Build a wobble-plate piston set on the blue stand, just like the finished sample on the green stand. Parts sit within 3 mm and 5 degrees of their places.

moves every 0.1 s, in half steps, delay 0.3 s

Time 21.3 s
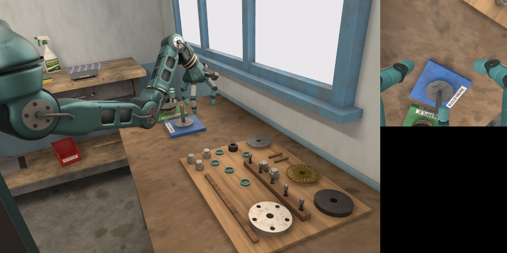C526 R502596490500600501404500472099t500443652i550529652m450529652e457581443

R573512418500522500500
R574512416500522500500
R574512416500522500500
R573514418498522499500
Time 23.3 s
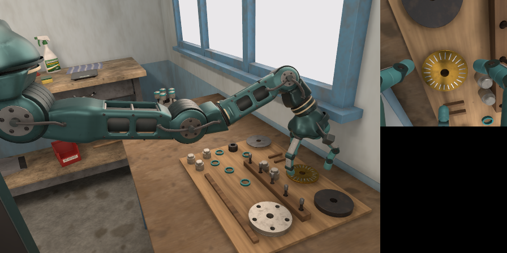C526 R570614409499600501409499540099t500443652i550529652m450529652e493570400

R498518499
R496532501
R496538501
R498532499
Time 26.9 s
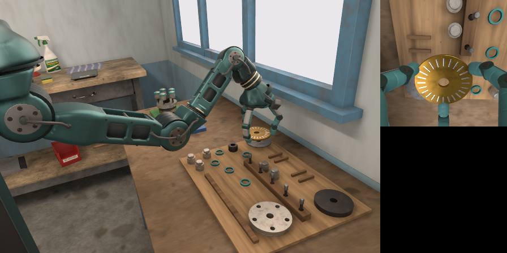C526 R542602442500600500401500512078t500452652i543525653m461522652e480584416

R426484584500474500500
R426486584502474501500
R426486584502474501500
R427488582500476500500
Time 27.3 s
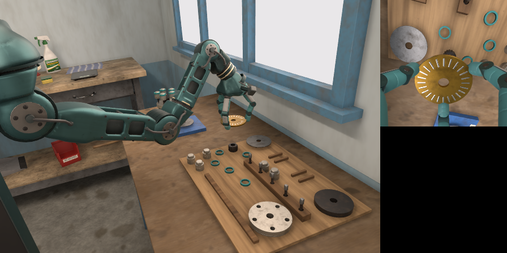C526 R526599461500600499400500493078t500452652i543525653m461522652e472585427

R427488582500476500500
R426490584499474502500
R426490584502474501500
R427492582502476501500
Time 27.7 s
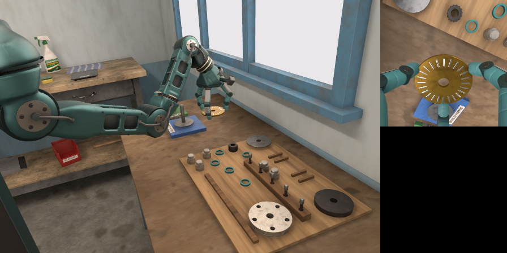C526 R511596479500600500403500474078t500452652i543525653m461522652e464584437

R427494582500478500500
R430498579500478500500
R438502571502480501500
R454510550502486501500
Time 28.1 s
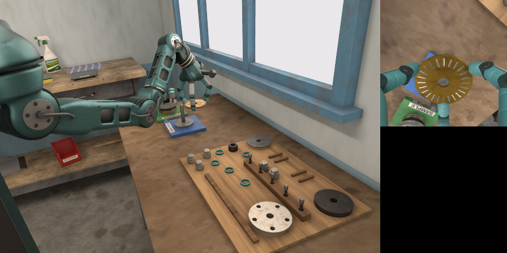C526 R495595498500600500410500456078t500452652i543525653m461522652e454580446

R471516530502492501500
R488512513
hold
hold
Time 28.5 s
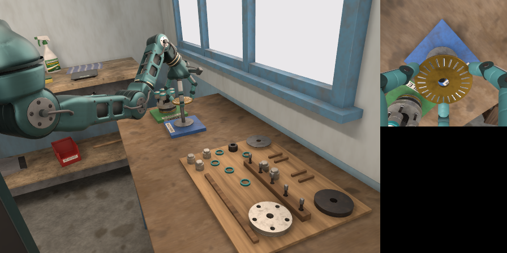C526 R483596512500600499416500445078t500452652i543525653m461522652e446575452

hold
hold
R498506499
R496514499500502500500
R496518499
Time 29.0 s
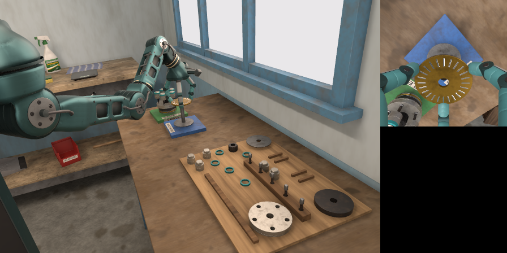C526 R482597513500600500417500445078t500452652i543525653m461522652e445575452

R500518500
R500530500
R500544500
R498550499
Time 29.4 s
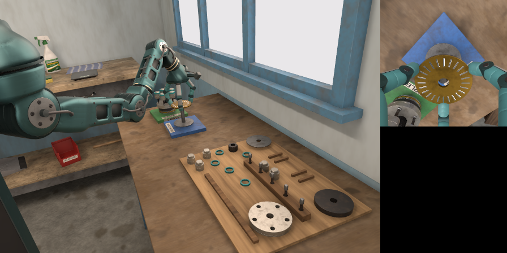C526 R482601513500600500416500445078t500452652i543525653m461522652e445577452

R500550500i479486495m519489495
R500550500i479486495
R498550499i479486495
R498534499i479486495
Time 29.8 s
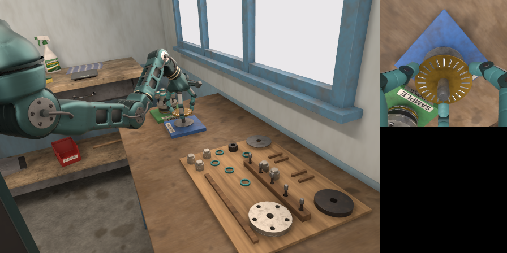C526 R482610513500600500416500445078t500452652i543525652m462522652e444582450

R500518500i479486495
R500506500i479486495
Ri479486495
Rt500517496i479486495
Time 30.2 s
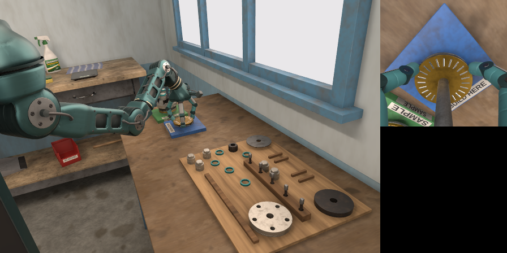C526 R482619513500600500416500445078t500452652i543525652m462522652e443587448

Ri479486495
R498502499t500513498i484489497m515492497
Rt500504500i495496500m505497500
Rt500499500i501500500m499500500
Rt500499500i501501500m499501500
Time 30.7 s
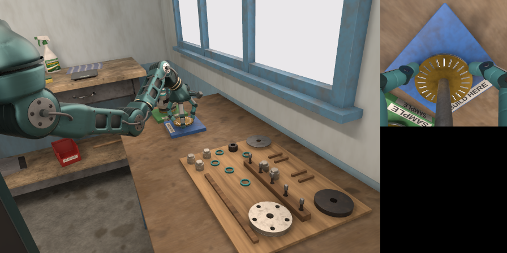C526 R482620513500600500416500445078t500452652i543525652m462522652e443587447

R500500500t500499500i502501500m498501500
Rt500498500i502501500m498501500
R501494498t500495500i505503500m494504500
R501482498t500491500i507504500m490505500
R500468500t500495500i504502500
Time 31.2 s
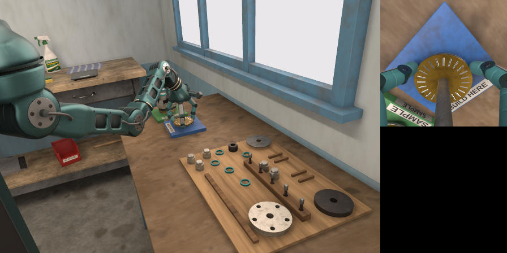C526 R482620513500600500416500445083t500449652i545526653m460523652e443587447

R502448501
R502428501
R507412496500502500500
R518410486500506500500
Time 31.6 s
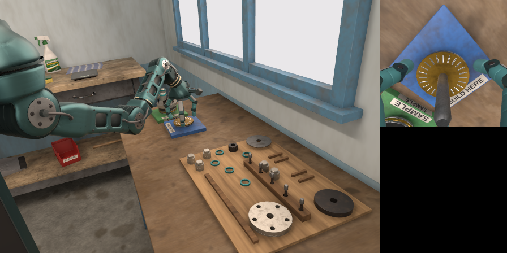C526 R482615513500600500416500445098t500442652i550529653m451528653e443586448

R546436467500512500500
R574472447498520499500
R589496437500524500500
R592506435500524500500
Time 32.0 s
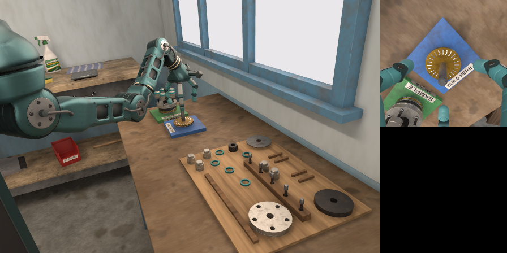C526 R485597511500600501415500448099t500442652i550529653m450529652e446577451

R590512435500524500500
R590514435500524500500
R589518437500524500500
R589522437498524499500
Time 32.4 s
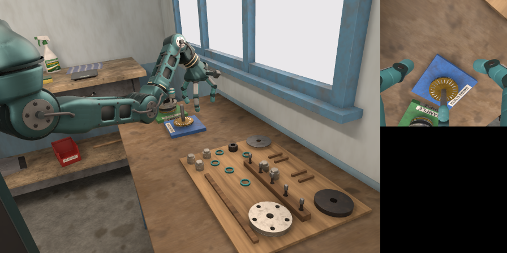C526 R503596497500600500407500464099t500442652i550529653m450529652e456576446

R587524438498524499500
R587524438500524500500
R587526438501522498500
R587528438501522498500
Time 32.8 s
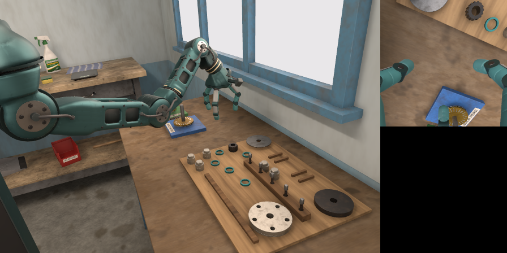C526 R523601482499600500402499481099t500442652i550529653m450529652e466577438

R579532442500520500500
R569534450500518500500
R548534465501512498500
R527530482501506498500
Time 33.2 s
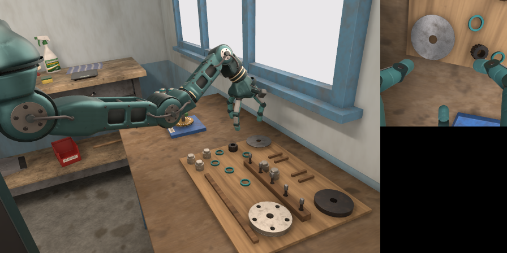C526 R541607469499600500400499498099t500442652i550529653m450529652e475574431

R510520492
hold
hold
hold
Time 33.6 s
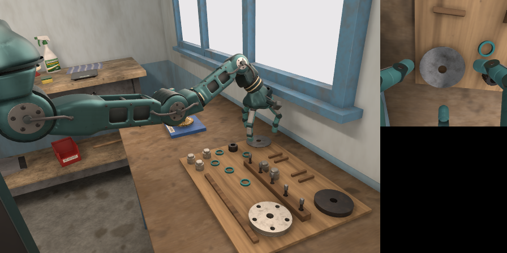C526 R550614462499600500400499506099t500442652i550529653m450529652e480570426

R502518501
R502536499
R503542497500502500500
R502536499
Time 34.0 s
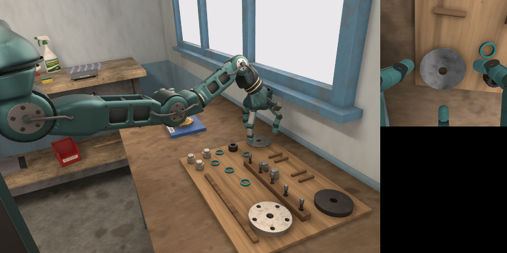C526 R550614462500600500400500506099t500442652i550529653m450529652e480571426

R501522498
hold
R500500500
hold
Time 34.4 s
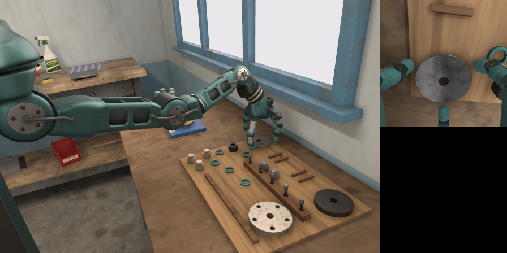C526 R551622461499600500400499507099t500442652i550529653m450529652e480573425

Rt500504500i498499500m502499500
Rt500506500i496498500m504497500
hold
Rt500505500i496498500m504497500
Rt500504500i496498500m504497500
Rt500504500i496498500m504497500
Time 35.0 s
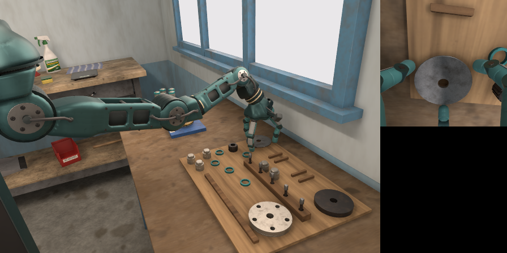C526 R550623461499600500400499507095t500445652i549528653m452528652e480574425

Rt500499500i496498500m504497500
Ri496498500m504498500
Ri496498500m501500500
Rt500504500m504498500
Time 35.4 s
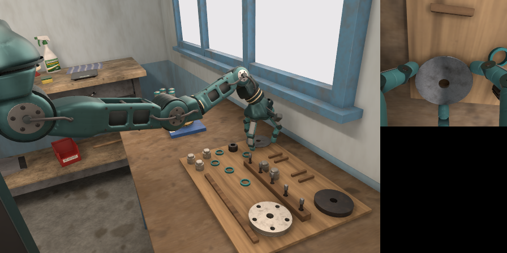C526 R551623461500600500400499507085t500450652i545526653m457525652e480574425

Rt500511499i488493498m512493498
Rt500518497i480489495m520488495
R500498500t500518497i478487494m522487494
R499490502i479488495
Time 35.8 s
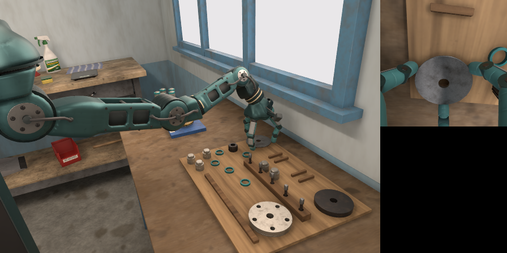C526 R550623461499600500400499507082t500450653i543525653m458524653e480574425

R497478503
R484468512501496498500
R467464522500492500500
R447462536500488500500
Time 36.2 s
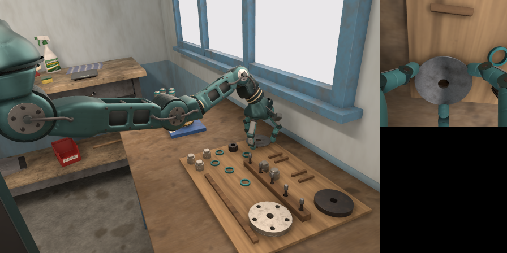C526 R550622462499600500400499507079t500451652i541524652m459523652e480573425

R436458545500486500500
R424460554498484499500
R419458557498482501500
R416458561499482502500
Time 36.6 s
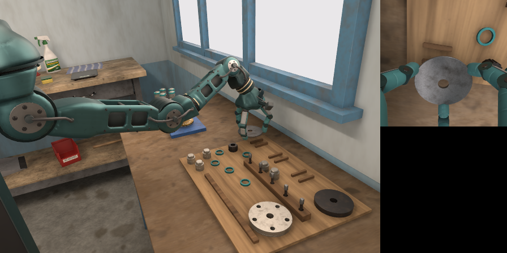C526 R542614468500600501400500500079t500451652i541524652m459523652e476576428

R415458563502482501500
R413462562500480500500
R414466560499480502500
R413466562499480502500
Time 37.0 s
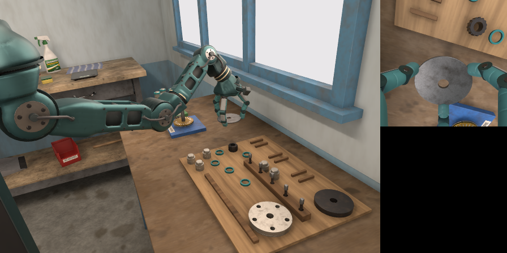C526 R525605481500600500401500487079t500451652i541524652m459523652e469578435

R413468562500478500500
R413470564500478500500
R413476562500480500500
R416486559500482500500
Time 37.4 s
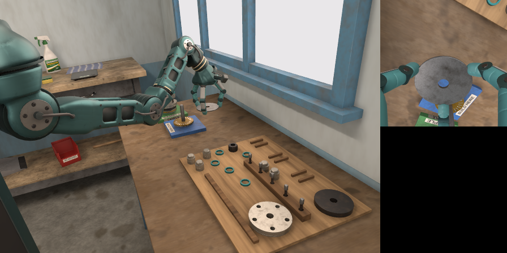C526 R506598495500600500404500472079t500451652i541524652m459523652e460577443

R424496554501482502500
R447510538501488502500
R472522521500494500500
R490518508
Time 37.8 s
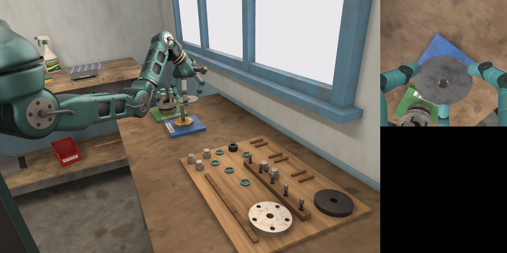C526 R488594509500600500409500458079t500451652i541523652m459523652e449573451

R498506501
R501498498502500501500
hold
Ri480490495
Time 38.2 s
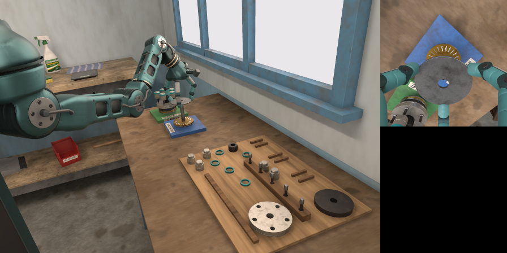C526 R482597513500600499411500454078t500451652i541523652m459523652e445574453

R500500500i480490495
R502508499i479490495
R502516499i479490495
R501518498i479490495
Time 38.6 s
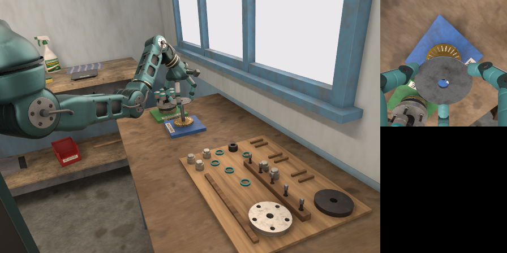C526 R482597513500600500411500454079t500451652i541524652m459523652e445574453

R501518498i479490495
R500528500i479490495
R500540500i479490495
R500548500i479490495
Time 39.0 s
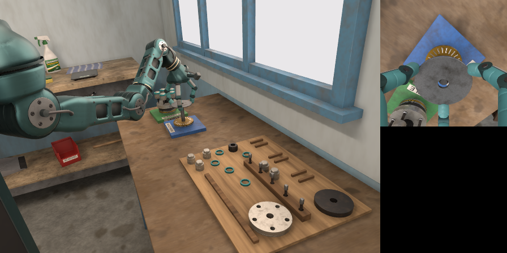C526 R483601513500600500411500454078t500451652i541523652m459523652e445576452

R501548498i479490495
R501548498i479490496
R500544500i479490495
R500534500i479490495
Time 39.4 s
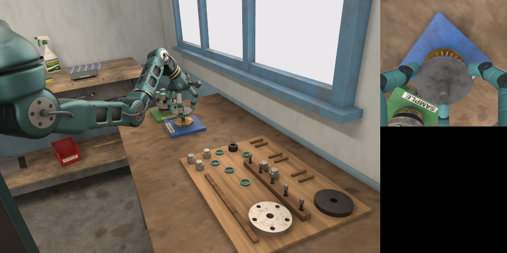C526 R483610513500600500411500454078t500451652i541524652m459523652e444581451

R500518500i479490495
Ri479490495
Ri479490495
R500502500i479490495
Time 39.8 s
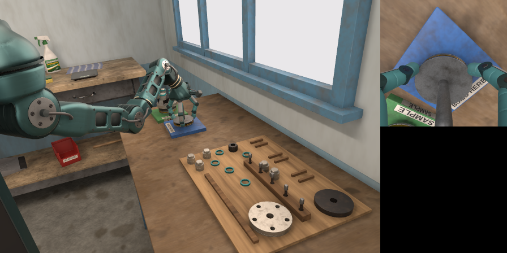C526 R483618513500600500411500454078t500451652i541524652m459523652e443585448

Ri479490495
Rt500513498i484493497m517490496
R500502500500498500500t500504499i495498499m506497499
Rt500499500i501500500m499500500
R500500500t500499500m499501500
Rt500498500i501501500m498501500
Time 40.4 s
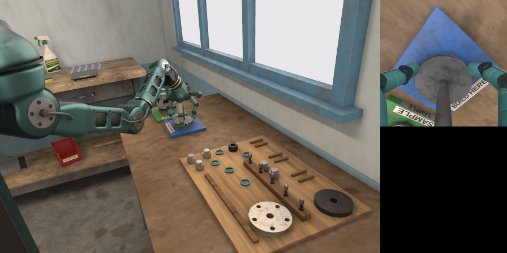C526 R483619513500600500411500454079t500451652i541524652m459523652e443586448

R500496500500502500500t500498500i502501500m498501500
R500494500t500495500i505503500m494503500
R500484500i506503500
R501470498
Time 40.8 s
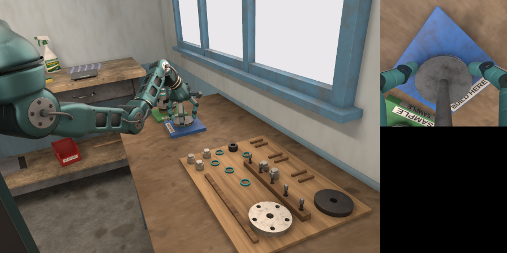C526 R483619513500600500412500453084t500449652i543525652m457525652e443586448

R501446498i502501500
R502428499
R509416488500502500500
R520418472500504500500
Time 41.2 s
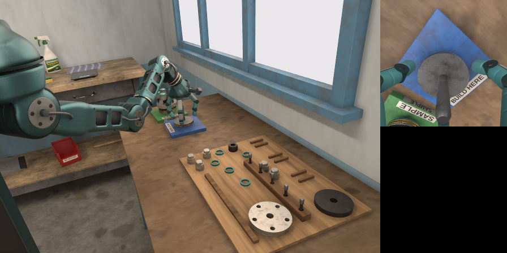C526 R483614513500600500411500454094t500444652i548528652m452527652e443584449

R541444445500508500500
R558474422500514500500
R567494410499516502500
R569500411498516501500
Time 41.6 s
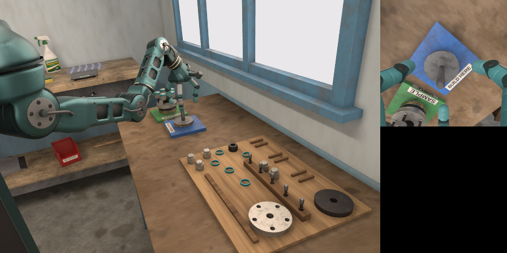C526 R486597508500600501410500456095t500444652i548528652m452528652e446577451

R567502410498518499500
R567504410498518499500
R567506410498518499500
R567506412500518500500
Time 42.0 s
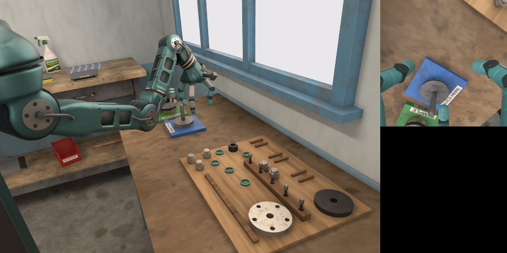C526 R500595489500600500406500467095t500444652i548528652m452528652e455582444

R567508410500520500500
R567508410498520499500
R567508412498520499500
R567510412500518500500
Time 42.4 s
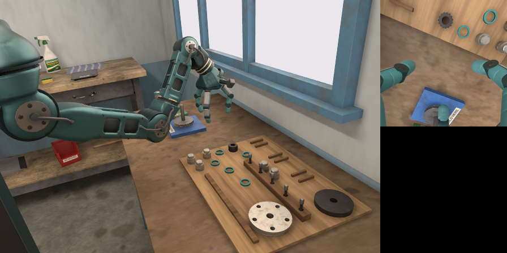C526 R514597469500600501402500480095t500444652i548528652m452528652e464587434

R567510412500518500500
R567512410500520500500
R565512410498520499500
R565512412498518499500
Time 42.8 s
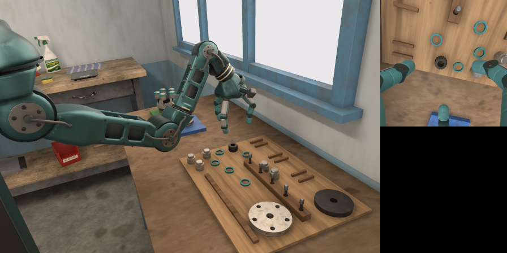C526 R528599449500600501400500495095t500444652i548528652m452528652e473589423

R567512412500518500500
R567512412501518498500
R567514412501518498500
R567516412500516500500
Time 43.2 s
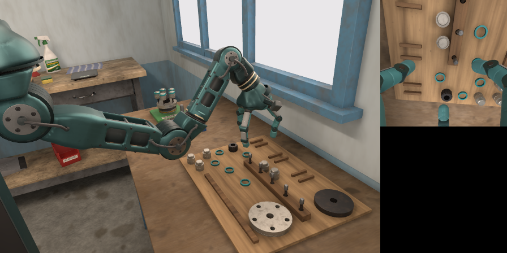C526 R542601430499600500400499509095t500444652i548528652m452528652e480588412

R565516412498516499500
R565516412499516498500
R567516412501514498500
R564518413501514498500
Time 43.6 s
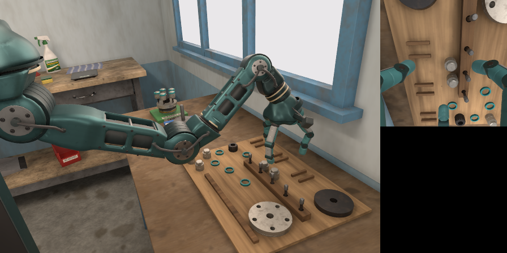C526 R556605410499600500402499522095t500444652i548528652m452528652e487585400

R561520417501512498500
R554524427499510498500
R540526449499508498500
R524526471
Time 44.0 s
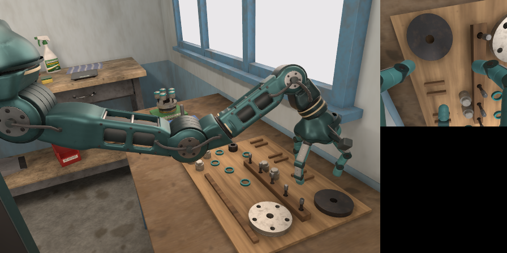C526 R570609390499600500405499533095t500444652i548528652m452528652e492577390

R511516488
hold
R499500502
hold
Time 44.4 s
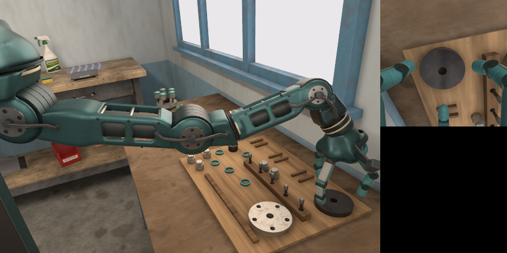C526 R577614380499600500407499537095t500444652i548528652m452528652e496568383

R499502502
R500518500
R500534500
R501540498500502500500
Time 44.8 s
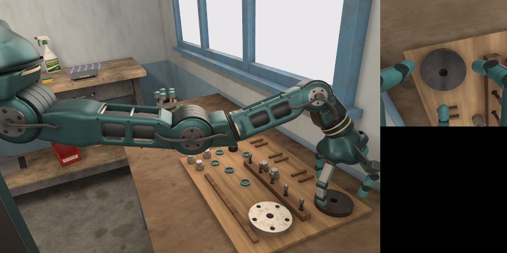C526 R577614380500600500407500537095t500444652i548528652m452528652e496568383

R501534498
R500520500
R500508500
hold
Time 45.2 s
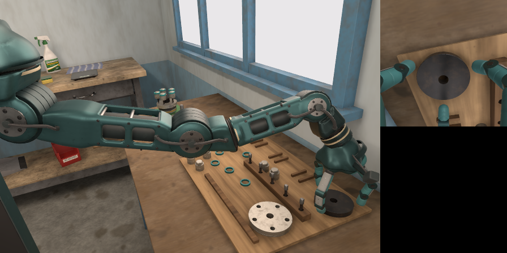C526 R577621380500600500407500537095t500444652i548528652m452528652e495570383

hold
Rt500503500i497498500m503498500
Rt500505500i495497500m505497500
Rt500505500
Rt500505500i495497500m504497500
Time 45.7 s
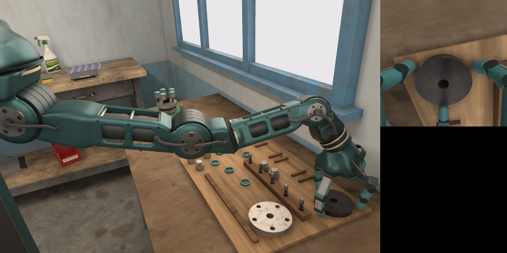C526 R577623380500600500407500537095t500444652i548528652m452528652e495570383

Rt500505500i496497500m504497500
Rt500505500i499500500m504498500
Rt500499500m504498500
Rt500504500i494497500m505497500
